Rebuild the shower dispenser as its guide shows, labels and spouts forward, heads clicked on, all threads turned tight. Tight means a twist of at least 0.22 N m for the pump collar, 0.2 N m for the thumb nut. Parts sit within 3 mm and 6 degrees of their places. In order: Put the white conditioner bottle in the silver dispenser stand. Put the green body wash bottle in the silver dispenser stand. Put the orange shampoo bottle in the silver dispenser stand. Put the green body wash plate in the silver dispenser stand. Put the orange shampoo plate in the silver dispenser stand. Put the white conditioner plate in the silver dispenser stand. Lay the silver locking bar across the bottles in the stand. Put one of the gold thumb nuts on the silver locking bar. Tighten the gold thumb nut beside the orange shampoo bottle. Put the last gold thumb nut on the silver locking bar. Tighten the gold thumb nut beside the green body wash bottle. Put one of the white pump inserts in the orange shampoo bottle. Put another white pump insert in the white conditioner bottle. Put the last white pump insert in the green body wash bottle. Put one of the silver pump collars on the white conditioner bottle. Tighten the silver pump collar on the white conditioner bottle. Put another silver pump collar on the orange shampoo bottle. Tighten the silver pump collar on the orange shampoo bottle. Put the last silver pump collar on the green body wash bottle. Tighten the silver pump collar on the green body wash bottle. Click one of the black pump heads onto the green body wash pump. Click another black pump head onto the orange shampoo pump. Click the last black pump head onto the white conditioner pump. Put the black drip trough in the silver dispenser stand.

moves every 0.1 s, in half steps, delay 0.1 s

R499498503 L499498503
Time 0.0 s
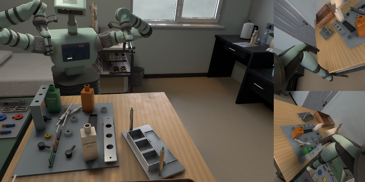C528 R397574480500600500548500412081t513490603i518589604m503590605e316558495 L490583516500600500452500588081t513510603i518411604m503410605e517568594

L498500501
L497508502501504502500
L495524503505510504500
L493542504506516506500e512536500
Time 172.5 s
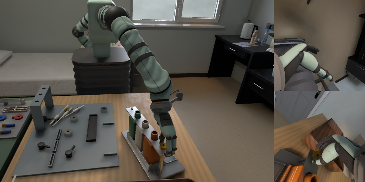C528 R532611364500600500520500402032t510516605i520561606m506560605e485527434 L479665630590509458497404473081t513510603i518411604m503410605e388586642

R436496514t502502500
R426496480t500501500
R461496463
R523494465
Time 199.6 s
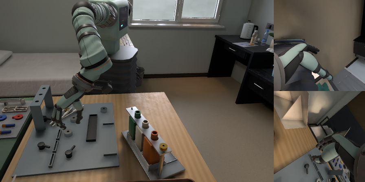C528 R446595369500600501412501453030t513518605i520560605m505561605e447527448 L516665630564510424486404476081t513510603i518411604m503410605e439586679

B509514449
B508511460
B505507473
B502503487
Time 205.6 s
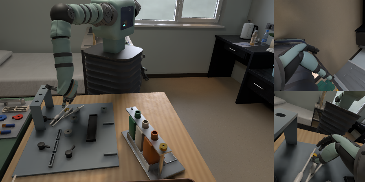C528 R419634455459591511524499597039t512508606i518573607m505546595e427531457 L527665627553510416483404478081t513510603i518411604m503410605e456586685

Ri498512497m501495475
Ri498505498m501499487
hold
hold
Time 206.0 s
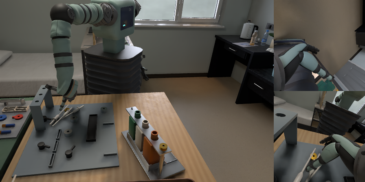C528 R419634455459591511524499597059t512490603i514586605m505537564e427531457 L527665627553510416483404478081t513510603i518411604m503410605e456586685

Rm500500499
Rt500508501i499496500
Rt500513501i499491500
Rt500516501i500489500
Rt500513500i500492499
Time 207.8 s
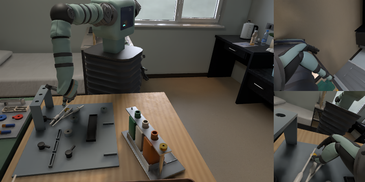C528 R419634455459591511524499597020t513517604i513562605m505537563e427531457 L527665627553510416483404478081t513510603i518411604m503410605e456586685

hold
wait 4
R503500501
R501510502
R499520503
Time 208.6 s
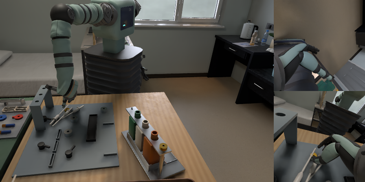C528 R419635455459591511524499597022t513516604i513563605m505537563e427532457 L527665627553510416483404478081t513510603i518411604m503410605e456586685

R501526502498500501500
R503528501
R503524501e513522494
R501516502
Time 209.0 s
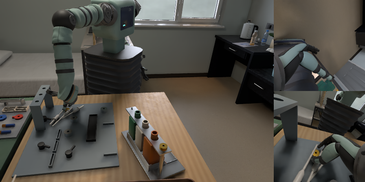C528 R418641455459591510524500597022t513516604i513563605m505537563e429537456 L527665627553510416483404478081t513510603i518411604m503410605e456586685

hold
R503500501
hold
hold
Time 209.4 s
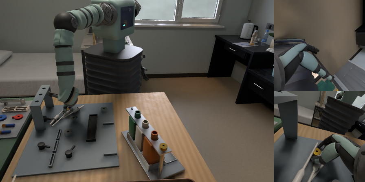C528 R418643455459591510524500597022t513516604i513563605m505537563e430538456 L527665627553510416483404478081t513510603i518411604m503410605e456586685

Rt500503500i500498500
Rt500505500i500496500
hold
Rt500504500i500497500
Rt500503500i500496500
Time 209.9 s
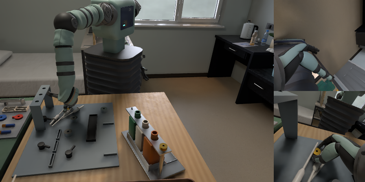C528 R418643455459591510524500597015t513520604i513560605m505537563e430538456 L527665627553510416483404478081t513510603i518411604m503410605e456586685

Rt500503500
Rt500503500i500497500
Rt500503500i500496500
Rm500500499
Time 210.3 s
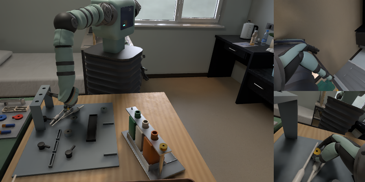C528 R418643455459591510524500597012t513522604i513557605m505537563e430538456 L527665627553510416483404478081t513510603i518411604m503410605e456586685

Rt500510497i501490497m500500497
Rt501517494i502484494
Rt501518494i502484494m500500497
R503496505t502518494i502483494m500500497
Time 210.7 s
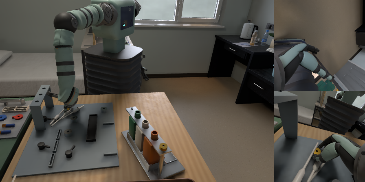C528 R418643455459591510524500597010t513524604i513555605m505537560e430539456 L527665627553510416483404478081t513510603i518411604m503410605e456586685

R505496516
R509494530m500500497
R514494548
R517490558
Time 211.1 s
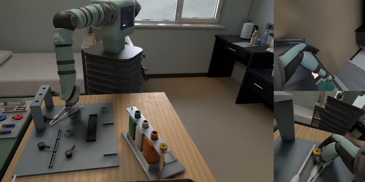C528 R420642461459591510524500597009t513524604i513555605m506537557e429536456 L527665627553510416483404478081t513510603i518411604m503410605e456586685

R519472545m500500498
R519452526
R512440511
R505440504m500500498
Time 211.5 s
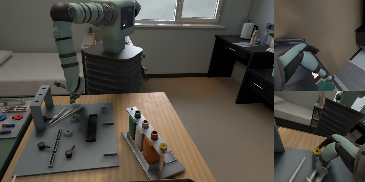C528 R423634468459591510524501597009t513524604i513555605m506537555e426526458 L527665627553510416483404478081t513510603i518411604m503410605e456586685

R503452501
R503468501501500502500
R503482501
hold
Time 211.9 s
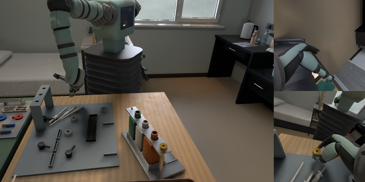C528 R423627468459591510524500597009t513524604i513555605m506537553e425520460 L527665627553510416483404478081t513510603i518411604m503410605e456586685

hold
hold
hold
R504498500500496500500
R514498496500486500500
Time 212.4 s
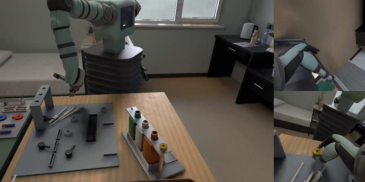C528 R423627467459591510523500597009t513524604i513555605m506537553e425521460 L527665627553510416483404478081t513510603i518411604m503410605e456586685

R525500491500474500500
R539500483500460500500
R553498472500444500500e529520486
R567496460500430500500e545522481
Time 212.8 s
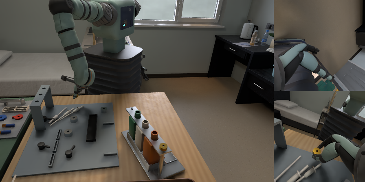C528 R430627463458591497493500600009t513524604i513555605m506537553e428524458 L527665627553510416483404478081t513510603i518411604m503410605e456586685

R585490447500416500500e554520481
R602478434498404501500e570518480
R619464419498396501500e575508484
R634446409498392501500e576490490
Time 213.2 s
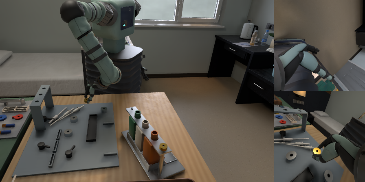C528 R452623447470591471430500572009t513524604i513555605m506537553e442527454 L527665627553510416483404478081t513510603i518411604m503410605e456586685

R642426407497396499500e569472497
R642404414497404499500
R630392426498418501500
R613392439498434501500
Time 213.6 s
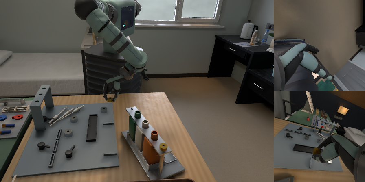C528 R483605428497591458400501509009t513524604i513555605m506537553e454520454 L527665627553510416483404478081t513510603i518411604m503410605e456586685

R592400455498448501500
R570416468498462501500
R545440481500478500500
R522468493500490500500
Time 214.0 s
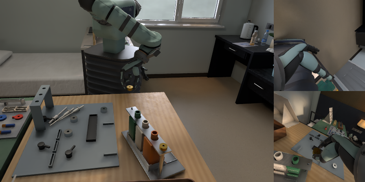C528 R499587420509591459402500480009t513524604i513555605m506537553e456513456 L527665627553510416483404478081t513510603i518411604m503410605e456586685

R508488497
hold
hold
hold
hold
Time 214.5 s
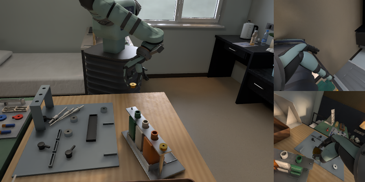C528 R500586420510591459402500478009t513524604i513555605m506537553e456513456 L527665627553510416483404478081t513510603i518411604m503410605e456586685

hold
R499498503
R497498502
R498496501
R501496502
hold
R501498502
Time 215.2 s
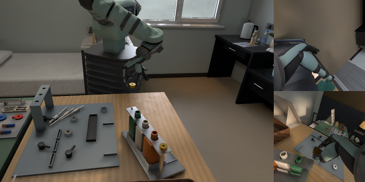C528 R500586420510591459402500478009t513524604i513555605m506537553e456513456 L527665627553510416483404478081t513510603i518411604m503410605e456586685

R501508502
R502520503498498501500
R501538502
R501552502
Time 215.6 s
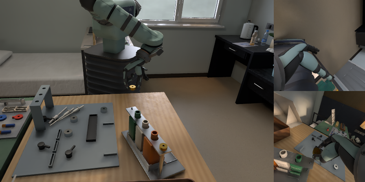C528 R500591420509590458403500477009t513524604i513555605m506537553e458515455 L527665627553510416483404478081t513510603i518411604m503410605e456586685

R501560502
R499560503
R499546503
R501530502
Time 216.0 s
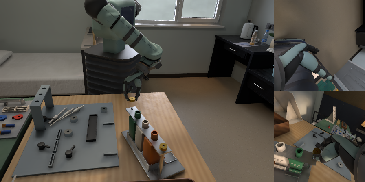C528 R500604420509590458403500478009t513524604i513555605m506537553e463521454 L527665627553510416483404478081t513510603i518411604m503410605e456586685

R501516502
R499506503
hold
hold
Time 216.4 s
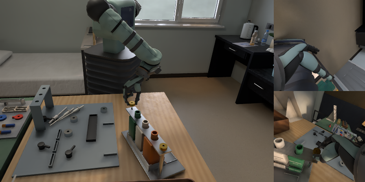C528 R500607420509590458403500477009t513524604i513555605m506537553e464523454 L527665627553510416483404478081t513510603i518411604m503410605e456586685

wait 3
R503500501
R502504499e508496502
R502504499e510500501
R503504501
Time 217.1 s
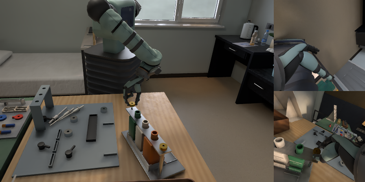C528 R500608420510591459403500477009t513524604i513555605m506537553e465523454 L527665627553510416483404478081t513510603i518411604m503410605e456586685

R499506503
R499504503
R501502502
R500502500
